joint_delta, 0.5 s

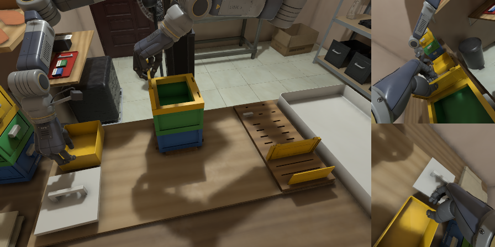R joints 67 77 -106 62 87 -50 -3, 512 -464 110, -29 0 -96, 96 1 -29, 22, tips 15 29 125, 24 65 125, 6 66 126, -10 41 66, -22 39 60. L joints 5 78 -79 82 88 -56 -17, 419 -178 300, 1 -12 -99, -2 99 -12, 1, tips 14 -38 124, 24 -54 125, 5 -55 125, -10 -43 57, -21 -41 52. Torso joints 704. Base. Camera 980 -164 627, -70 12 -70, 19 98 -2

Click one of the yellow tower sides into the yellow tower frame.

R495498502491504498494501t500500500i500500500m500500500r500500500l500500500 L497479489489490510487499t507456471i494524488m500523486r500500499l500499499 T499 B500500500
